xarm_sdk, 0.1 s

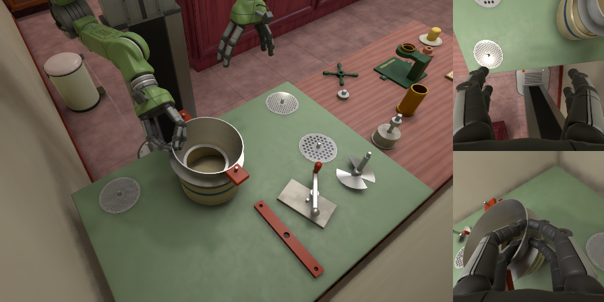R 495 -148 173, 82 -1 -57, -23 -92 -32, 0, tips 18 -7 146, 18 5 144, -18 5 145, -18 -7 146. L 349 153 235, 11 -12 -99, -3 -99 11, 126, tips 18 74 147, 18 -74 147, -18 -74 147, -18 74 147. Base. Camera 930 -243 707, -53 29 -80, 51 86 -3
right.set_servo_cartesian([495.4, -148.5, 172.6, -150.4, -49.5, -37.4])
right.set_gripper_position(0)
right.move_thumb(18.0, -6.6, 145.6)
right.move_index(18.4, 4.9, 144.4)
right.move_middle(-18.4, 5.2, 144.7)
right.move_ring(-18.4, -6.6, 145.7)
left.set_servo_cartesian([349.4, 153.1, 235.2, 173.5, -6.5, -1.3])
left.set_gripper_position(850)
left.move_thumb(18.4, 74.0, 146.6)
left.move_index(18.4, -74.1, 146.5)
left.move_middle(-18.4, -74.1, 146.5)
left.move_ring(-18.4, 74.1, 146.5)
base.move(0.0, 0.0, 0.0)

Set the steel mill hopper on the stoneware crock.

right.set_servo_cartesian([492.1, -147.4, 173.4, -143.7, -48.9, -42.5])
right.move_thumb(18.3, 27.0, 120.4)
right.move_index(18.4, -36.1, 110.9)
right.move_middle(-18.4, -37.8, 108.2)
right.move_ring(-18.4, 37.1, 107.5)
left.set_servo_cartesian([349.2, 153.2, 235.2, 173.5, -6.6, -1.3])
